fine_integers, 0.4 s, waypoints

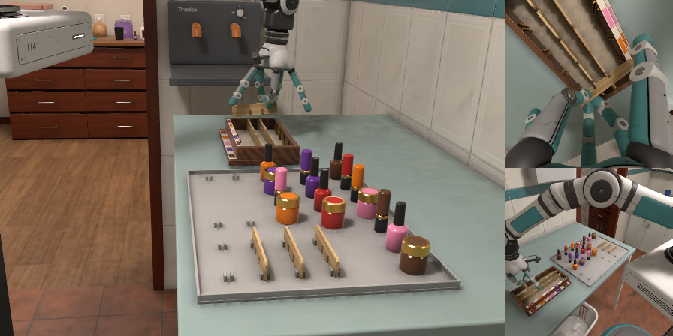R 503 511 101, -8 -2 -100, -22 98 -1, 2, tips 0 -8 146, 96 -31 142, 6 7 148, -6 8 147, -95 -31 143. Base. Camera 569 -847 394, -7 94 -33, 100 9 3
50314,51053,10113,3412,-30428,239,188,0,-750,14643,9610,-3088,14241,559,729,14760,-646,780,14684,-9482,-3076,14305,0,0,0

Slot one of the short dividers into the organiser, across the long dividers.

50361,51499,9167,3518,-30426,170,0,0,337,13982,9592,-3081,14253,-240,-279,14001,127,60,14084,-9474,-3072,14312,2,-7,0
